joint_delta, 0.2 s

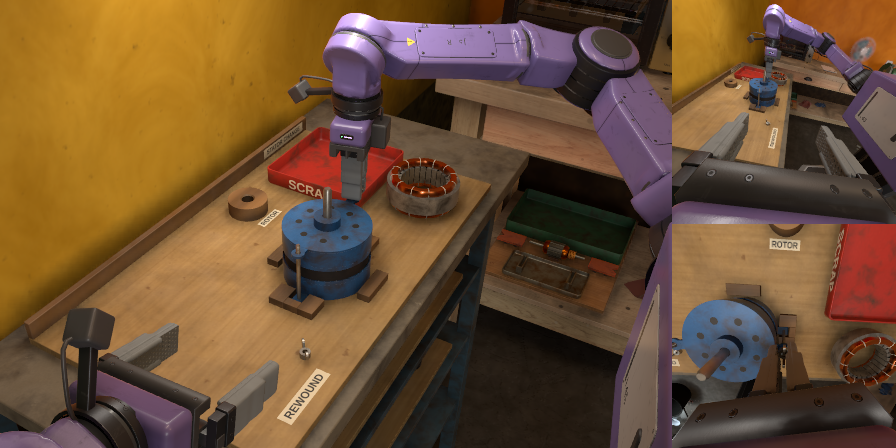R joints 126 54 66 92 70 117 -10, 523 -303 118, 0 0 -100, 8 -100 1, 13. L joints 143 54 36 95 38 -84 112, 490 159 221, -11 -95 -28, -99 11 3, 94. Torso joints 618. Camera 243 531 682, 28 -76 -58, -93 -36 2

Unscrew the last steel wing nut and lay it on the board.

R509497494497505501427488
